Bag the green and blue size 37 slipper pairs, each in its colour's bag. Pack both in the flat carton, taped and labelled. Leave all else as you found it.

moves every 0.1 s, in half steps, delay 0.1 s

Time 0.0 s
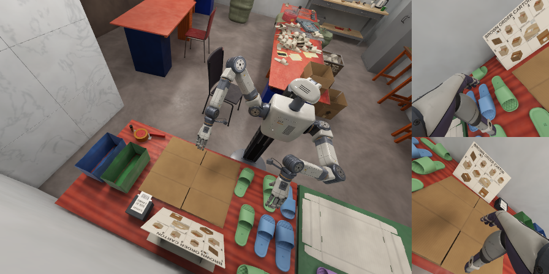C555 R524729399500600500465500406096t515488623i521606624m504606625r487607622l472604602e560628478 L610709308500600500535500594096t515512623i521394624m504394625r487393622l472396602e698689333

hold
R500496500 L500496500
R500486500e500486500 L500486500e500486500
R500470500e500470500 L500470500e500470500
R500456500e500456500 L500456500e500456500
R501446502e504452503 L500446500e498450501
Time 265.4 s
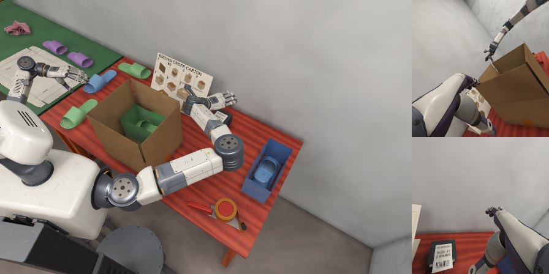C554 R528719456521589540588465532096t515464606i521629607m504630608r487631604l469625583e528666353 L349708476557582499418557501096t515512623i521395625m504393626r488394622l472396602e297708404

R578534438483536511500
R580532437485536510500
R581532438486538508500e506502482
R584530439489538509500e504502489
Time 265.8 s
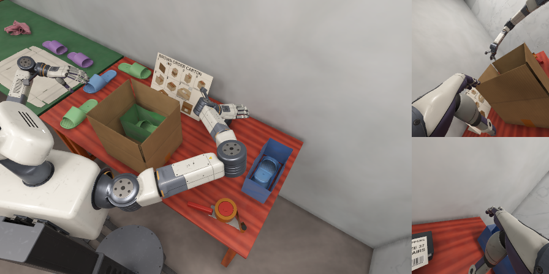C554 R544726443521595524596475512096t515464606i521629607m504630608r487631604l469625583e529668349 L349708476557582499418557502096t515512623i521395625m504393626r488394622l472396602e297707404

R586530437488538507500
R588530433489538506500
R586528435488540504500
R586530435490540503500
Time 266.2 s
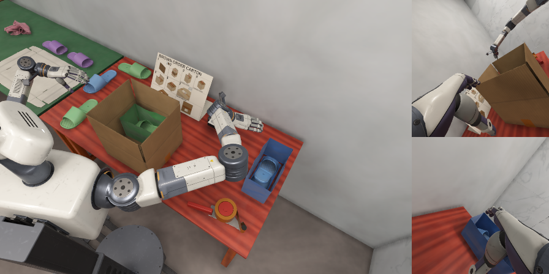C554 R561732430521597512597480488096t515464606i521629607m504630608r487631604l469625583e530669347 L349708476557582499418557501096t515512623i521395625m504393626r488394622l472396602e297707404

R588530433490540503500e498508507
R586530432488538501500e497506510
R586530432488538501500
R585532430487538500500
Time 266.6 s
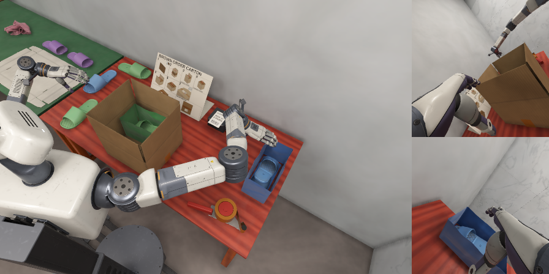C554 R578738416521598498591480464096t515464606i521629607m504630608r487631604l469625583e530671348 L349708476557582499418557501096t515512623i521395625m504393626r488394622l472396602e297707404

R579530432489536499500
R551518455492524499500
hold
R502500499
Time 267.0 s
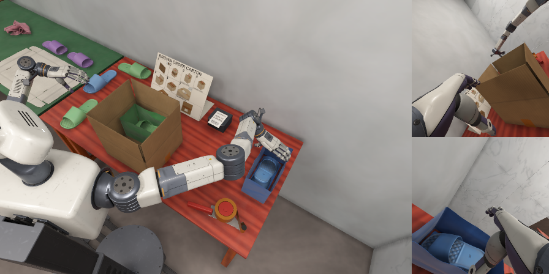C554 R591743405519598488582478447096t515464606i521629607m504630608r487631604l469625583e528674352 L350708476557582499418557501096t515512623i521395625m504393626r488394622l472396602e297707404

hold
hold
R498500501
R496506501499500498500
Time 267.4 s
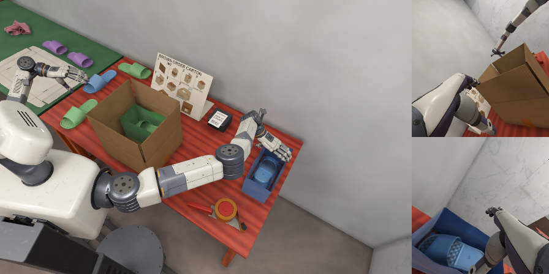C554 R591743405519597488582477447096t515464606i521629607m504630608r487631604l469625583e528674352 L349708476557582499418557501096t515512623i521395625m504393626r488394622l472396602e297707404

R482534509493500488500
R469566519487500480500
R472586520487498480500
R489584509490500487500e468548550
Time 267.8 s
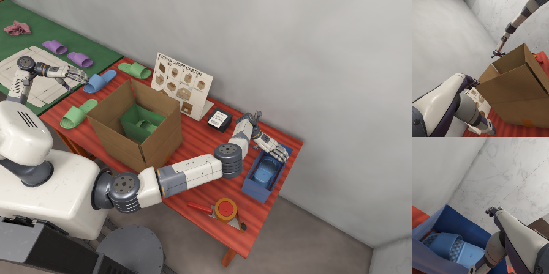C554 R587751407527595483580468449096t515464606i521629607m504630608r487631604l469625583e525681359 L349708475557582499418557502096t515512623i521395625m504393626r488394622l472396602e297707404

R514566492495500494500
R531542478499500496500
R547520466
R550508466501500502500
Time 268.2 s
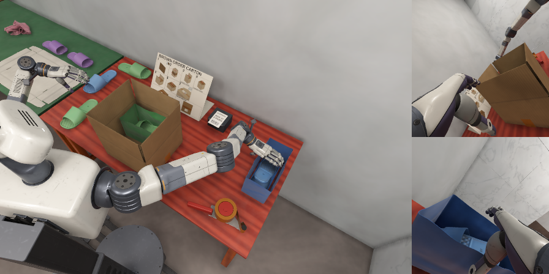C554 R592763404532592480578462450096t515464606i521629607m504630608r487631604l469625583e522687362 L349708476557582499418557502096t515512623i521395625m504393626r488394622l472396602e297707404

R540508476506500511500
R523518487513500520500
R509524495520500528500
R499526498520500532500t500504504i500494505m500494505r500494505l502496506
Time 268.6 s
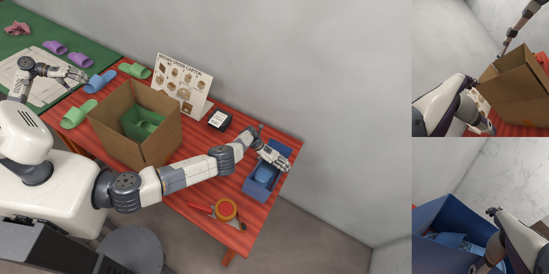C554 R597766401524596485581472448096t515464606i521629607m504630608r487631604l469625583e523688359 L349708476557582499418557501096t515512623i521395625m504393626r488394622l472396602e297707404

R488530507522500534500t500512510i500488510m500488510r500488510l503491511
R483530511520500532500m500488509r500488510
R486520511513500520500t500510507i500488509m500487509r500488509l501491508
Rt500506503i500489507m500489507r500489507l500490508
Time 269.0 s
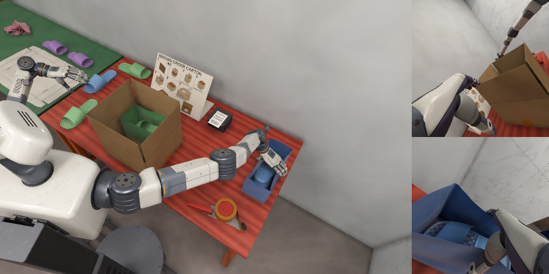C554 R594772403501600499584499446096t515475616i521618617m504618619r488618615l472615594e524689357 L349708476557582499418557501096t515512623i521395625m504393626r488394622l472396602e297707404

Rt500504502i500494503m500495503r500494503
Rt500504502i500490505m500491504r500490504l500492506
Rt500505503i500489504m500488503r500489503l500490507
Rt500507504l500491506
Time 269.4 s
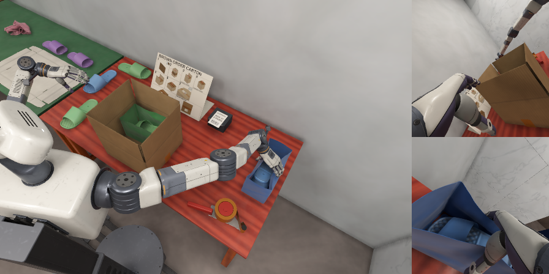C554 R594772403501600500584499446096t515480619i521608623m504609624r488609620l472606601e524689357 L349708476557582499418557501096t515512623i521395625m504393626r488394622l472396602e297707404

Rt500508504i500491502m500490501r500489501
Rt500511504i500486500m500488500r500487500l501494503
Rt500512503m500488500r500488500l501490504
Ri500489500m500488500r500489500l500489503
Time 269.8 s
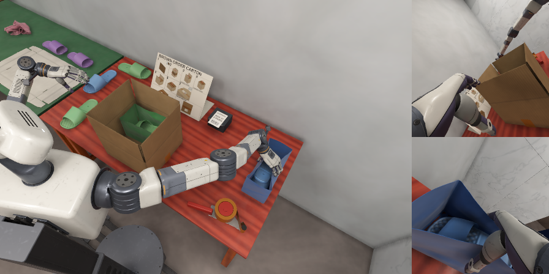C554 R594772403501600500584499446087t515490624i521592626m504593625r488593621l472596606e524689357 L349708476557582499418557501096t515512623i521395625m504393626r488394622l472396602e297707404

Rt500512500m500495500r500495500l500495502
Rt500511500m500496500r500496500l500497500
Rt500510500i500498500m500499500l500499500
Rt500504501i500495500m500496500r500493500l500492500
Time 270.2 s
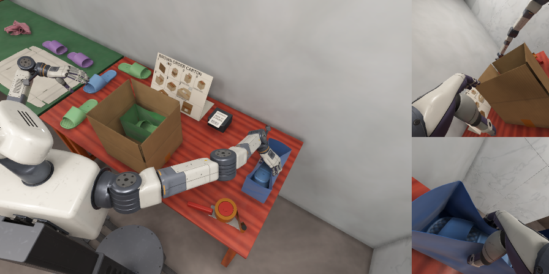C554 R594772403501600500584499446067t515504625i521586626m504585625r488585621l473588609e524689357 L349708476557582499418557501096t515512623i521395625m504393626r488394622l472396602e297707404

Rt501518500i500487499m500492499r500492500l500492500
Rt502531496i500480498m500488498
Rt502533494i500481497m500489498r500496500l500496500
Rt502528491i500480496m500485498r500489500l500489500
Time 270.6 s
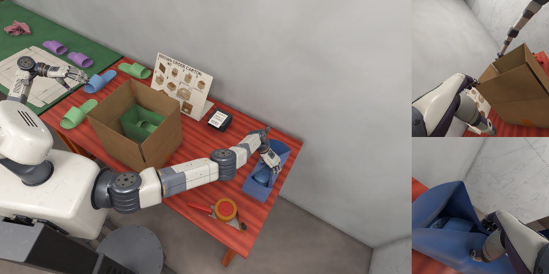C554 R594772403501600500584499446034t516525624i521572625m504575624r488578621l473579609e524689357 L349708476557582499418557501096t515512623i521395625m504393626r488394622l472396602e297707404

Rt502521492i499481496m500484498r500485500l500486500
Ri499484496m500486498r500486500l500486500
Rt501510497i500487497m500489499r500489500l500490500
Rt501511496i500487497m500491499r500491500l500492500
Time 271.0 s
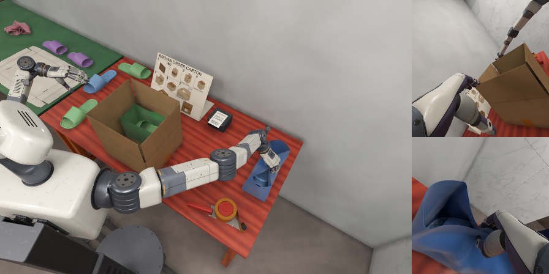C554 R594772403501600500584499446000t517544618i520557622m504559622r488563622l473565609e524689357 L349708476557582499418557501096t515512623i521395625m504393626r488394622l472396602e297707404

Rt502513495i500486496m500492499r500493500l500493500
Rt502515493i499485495m501491498r500493500l500493500
Rt502518492i499484494m501491497r500494499l500494500
R500498500i499483493m501490496r500494499l500495500
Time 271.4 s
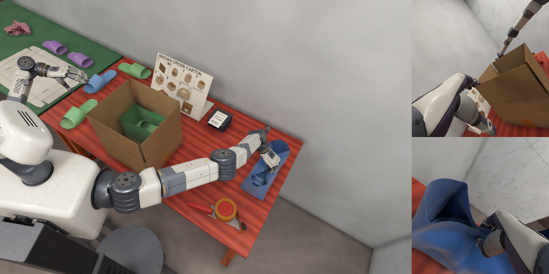C554 R594772403501600500584499446000t517543620i521555624m504555624r487555622l473556609e524689357 L349708476557582499418557501096t515512623i521395625m504393626r488394622l472396602e297707404

R500486500t502520491i498482493r500495499l500496500
R500468500t501521490i497482492m500490496r500495500l500497500
R500452500i497482492
R502438499t503522490i501480492m500490497r500497500l500498500e517460476
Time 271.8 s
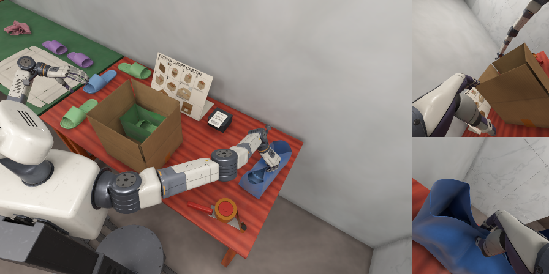C554 R594768403501600500584499446000t516543620i519555625m505552624r487549622l473551610e526686355 L349708476557582499418557501096t515512623i521395625m504393626r488394622l472396602e297707404

R500422500t503522489m500490496e517450474
R502414499t503523489i501479492
R500438500t503525488i500478491m501490495
R499474498i498478490m502490495
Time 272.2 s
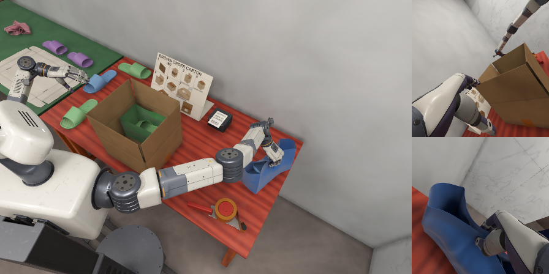C554 R594753403501600500584499446000t517542621i522554626m503551625r487547622l473549610e529678350 L349708476557582499418557501096t515512623i521395625m504393626r488394622l472396602e297707404

R498496501t502526487i496478490m502490495
Ri497477490m501489495
hold
hold
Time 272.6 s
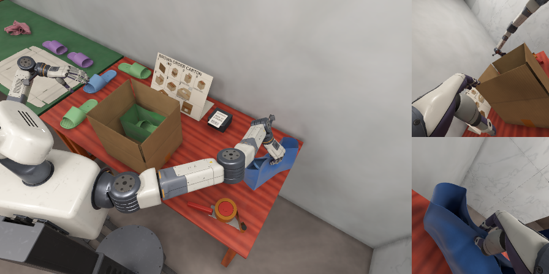C554 R594752403501600500584499446000t519541622i522554627m508550626r487547622l473549610e529677350 L350708476557582499418557501096t515512623i521395625m504393626r488394622l472396602e297707404

Rt501527486
Rt501528486i497476489
R500500500
hold
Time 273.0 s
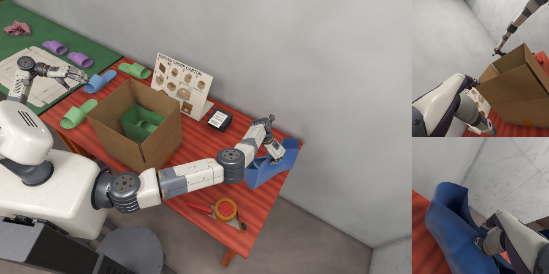C554 R594752403501600500584499446000t519541622i522554627m508549626r487547622l473549610e529677350 L349708476557582499418557501096t515512623i521395625m504393626r488394622l472396602e297707404

hold
hold
Rm497489494
hold
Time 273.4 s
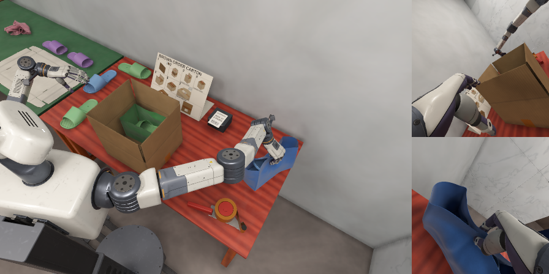C554 R594752403501600500584499446000t519541622i522554627m508550626r487547622l473549610e529677350 L349708476557582499418557501096t515512623i521395625m504393626r488394622l472396602e297707404

hold
hold
hold
R472464507502484499500
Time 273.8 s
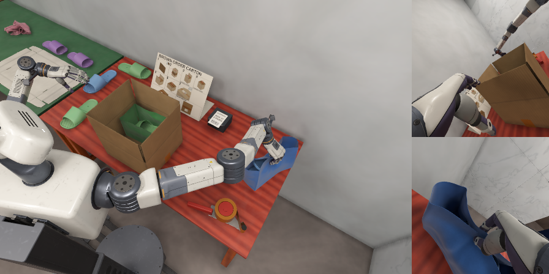C554 R594752403501600500584499446000t519541622i522554627m508550626r487547622l473549610e529677350 L349708476557582499418557501096t515512623i521395625m504393626r488394622l472396602e297707404

R446428515503468495500
R428404519504458492500
R424406517503458490500
R421410519502458493500
